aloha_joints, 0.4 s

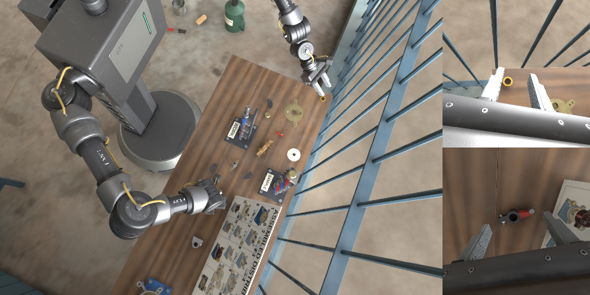R joints 95 36 -128 92 -54 3 -145, 535 -329 817, 0 0 -100, 94 35 0, 89. L joints 84 34 -122 70 -8 -14 -69, 770 298 854, 74 -20 -65, -26 -97 0, 41. Torso joints 743. Base. Camera 610 -393 2016, -11 23 -97, 91 41 0
[1.458, 0.598, -2.138, 1.217, -0.143, -0.239, -1.201, 0.37, 1.655, 0.622, -2.242, 1.597, -0.944, 0.052, -2.531, 0.81, 0.743, 0.000, 0.000, 0.000]

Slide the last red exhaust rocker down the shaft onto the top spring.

[1.369, 0.519, -2.123, 1.038, -0.109, -0.205, -1.191, 0.37, 1.657, 0.624, -2.242, 1.600, -0.945, 0.053, -2.531, 0.81, 0.743, 0.000, 0.000, 0.000]
